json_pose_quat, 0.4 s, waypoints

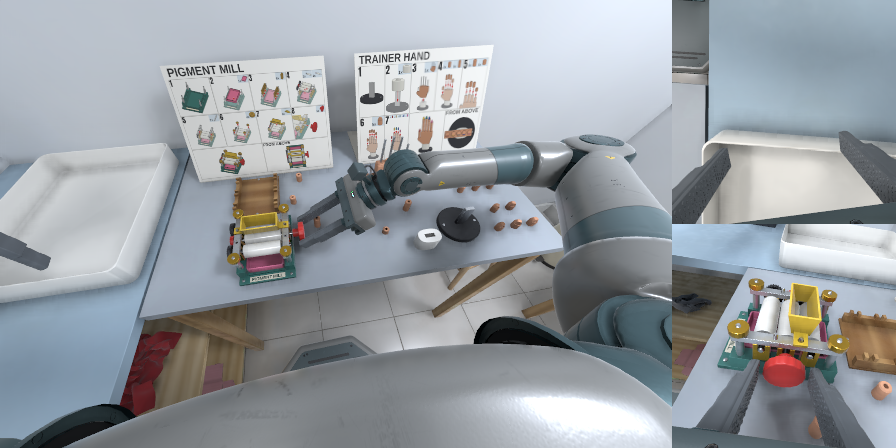R 428 5 53, 2 82 -57, 100 -2 0, 57. L 373 525 147, 0 -1 -100, -20 98 -1, 128. Camera 125 -12 500, 56 -11 -82, -19 -98 0
{"right": {"position": [0.428, 0.005, 0.053], "rotation": [0.323, -0.634, -0.621, -0.330], "gripper": 0.057}, "left": {"position": [0.373, 0.525, 0.147], "rotation": [0.000, -0.103, 0.995, -0.004], "gripper": 0.128}}

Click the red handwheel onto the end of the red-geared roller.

{"right": {"position": [0.428, -0.026, 0.090], "rotation": [0.323, -0.633, -0.621, -0.330]}, "left": {"position": [0.373, 0.526, 0.146], "rotation": [0.000, -0.104, 0.995, -0.004]}}
